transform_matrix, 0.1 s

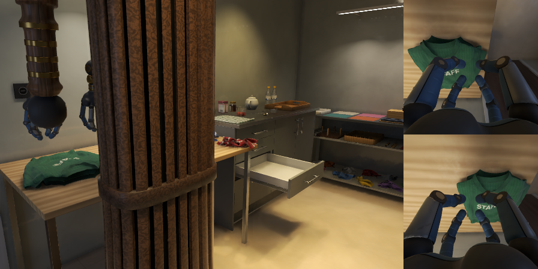R 534 -95 1044, 10 1 -100, 70 71 7, 40, tips 0 -30 179, 30 0 179, 0 30 179, -30 0 179. L 529 145 1045, 9 1 -100, -71 70 -6, 40, tips 0 30 179, 30 0 179, 0 -30 179, -30 0 179. Base. Camera -809 517 1319, 69 -69 -22, -71 -70 0
right matrix: -0.711 0.696 0.096 0.534 0.700 0.714 0.006 -0.095 -0.065 0.071 -0.995 1.044; gripper: 0.040; thumb: 0.000 -0.030 0.179; index: 0.030 0.000 0.179; middle: 0.000 0.030 0.179; ring: -0.030 0.000 0.179
left matrix: -0.695 -0.714 0.091 0.529 -0.716 0.698 0.007 0.145 -0.069 -0.060 -0.996 1.045; gripper: 0.040; thumb: 0.000 0.030 0.179; index: 0.030 0.000 0.179; middle: 0.000 -0.030 0.179; ring: -0.030 0.000 0.179
base: 0.000 0.000 0.000

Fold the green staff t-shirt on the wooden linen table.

right matrix: -0.711 0.697 0.093 0.535 0.700 0.714 0.007 -0.096 -0.062 0.070 -0.996 1.044; thumb: 0.000 -0.031 0.179; index: 0.030 0.000 0.180
left matrix: -0.695 -0.714 0.086 0.530 -0.716 0.698 0.007 0.144 -0.065 -0.057 -0.996 1.044; index: 0.031 0.000 0.179
